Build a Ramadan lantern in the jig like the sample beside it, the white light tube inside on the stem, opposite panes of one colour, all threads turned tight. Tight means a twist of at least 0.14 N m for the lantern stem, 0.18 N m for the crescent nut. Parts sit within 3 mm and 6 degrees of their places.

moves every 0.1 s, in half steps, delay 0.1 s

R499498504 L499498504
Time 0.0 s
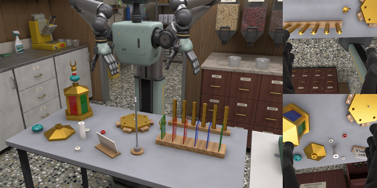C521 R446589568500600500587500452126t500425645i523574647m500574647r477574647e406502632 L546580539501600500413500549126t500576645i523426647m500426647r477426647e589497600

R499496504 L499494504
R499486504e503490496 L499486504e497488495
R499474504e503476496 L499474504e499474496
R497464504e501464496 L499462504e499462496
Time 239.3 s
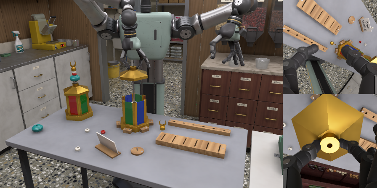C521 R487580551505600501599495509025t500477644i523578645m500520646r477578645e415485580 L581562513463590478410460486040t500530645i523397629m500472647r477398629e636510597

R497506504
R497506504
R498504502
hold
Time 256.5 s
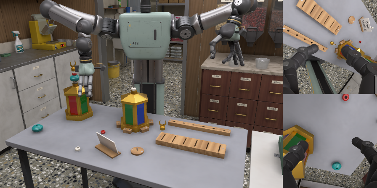C521 R426610545500600498499498400077t500452645i523602629m500547647r477603629e375512595 L581562513463590478410460486040t500530645i523397629m500472647r477398629e636510597

R382544491500540502500
R382548491500540502500
R384552489500540502500e475550526
R386558489500540500500e481552519
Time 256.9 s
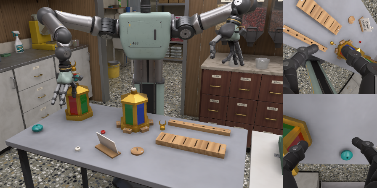C521 R400620542500600498469498405077t500452645i523602629m500547647r477603629e367522605 L581562513463590478410460486040t500530645i523397629m500472647r477398629e636510597

R390562490498540500500e486552514
R392564490498540502500e491550505
R394564493500538502500e497542495
R406558491500536502500e500538488
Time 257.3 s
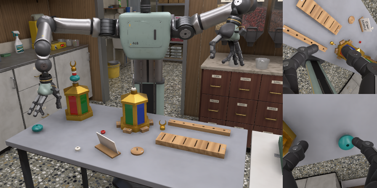C521 R375634540499600499441498419077t500452645i523602629m500547647r477603629e363533608 L581562513463590478410460486040t500530645i523397629m500472647r477398629e636510597

R420552493498530502500e507536483
R450542496498518502500e504528487
R478534498498508502500e506518487
R496518499
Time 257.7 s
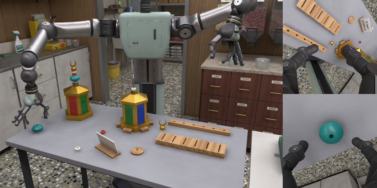C521 R358646538499600499425498433077t500452645i523602629m500547647r477603629e364540606 L581562513463590478410460486040t500530645i523397629m500472647r477398629e636510597

R502504500
R504500503500500500500
hold
R502500502t500501500m500499500
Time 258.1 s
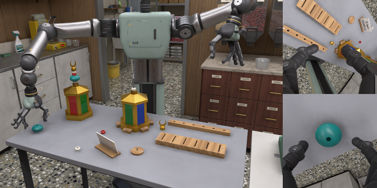C521 R357648538498600499425498434077t500452645i523602629m500547647r477603629e364541605 L581562513463590478410460486040t500530645i523397629m500472647r477398629e636509597

R504518503t500504500m500496500
R504536503
R504538503t500504500m500496500
R502526502m500495500
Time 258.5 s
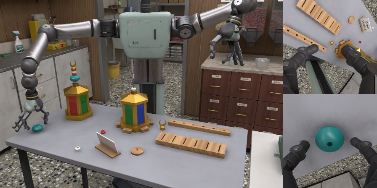C521 R358654538498600499425498434072t500454645i523602629m500544647r477603629e364543604 L581562513463590478410460486040t500530645i523397629m500472647r477398629e636509597

R502512502t500504500m500495500
Rt500504500m500495500
Rt500504500m500495500
R500498502t500505500m500495500
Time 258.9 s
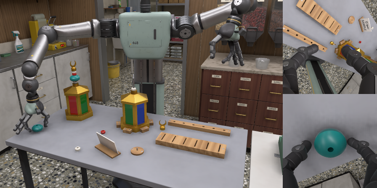C521 R358657538498600499425498434063t500458645i523602629m500538647r477603629e365545603 L581562513463590478410460486040t500530645i523397629m500472647r477398629e636509597

Rt500505500m500495500
Rt500505500m500495500
Rt500505500m500495500
Rt500501500m500499500
Rt500506499i500498502m500489498r500498502
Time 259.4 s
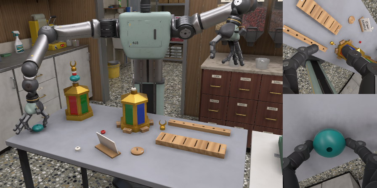C521 R358657538498600499425498434053t500463645i523602629m500533647r477603629e365545603 L581562513463590478410460486040t500530645i523397629m500472647r477398629e636509597

Rt500513497i500495504m500479494r500495504
Rt500518496i500494505m500472491r500494505
R502494502i500494505m500474492r500494505
R504478503t500519496i500494505m500473492r500494505
R512456502500498500500i500493505r500494505
